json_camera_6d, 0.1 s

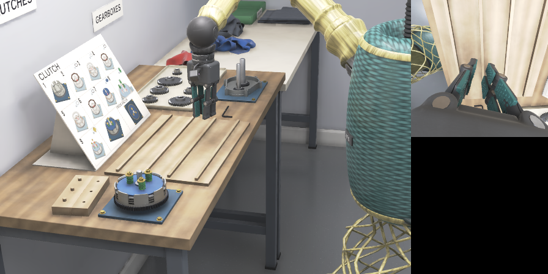R -3 -78 1981, 2 92 38, -80 -21 57, 22. Base. Camera 793, -3 -92 -39
{"arm": {"position": [-0.003, -0.078, 1.981], "rotation": [-0.606, 0.314, -0.731, -0.795, -0.214, 0.567], "gripper": 0.022}, "base": [0.000, 0.000, 0.000]}

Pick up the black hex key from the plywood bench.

{"arm": {"position": [0.016, -0.094, 2.039], "rotation": [-0.512, 0.348, -0.786, -0.859, -0.174, 0.482], "gripper": 0.022}, "base": [0.000, 0.000, 0.000]}
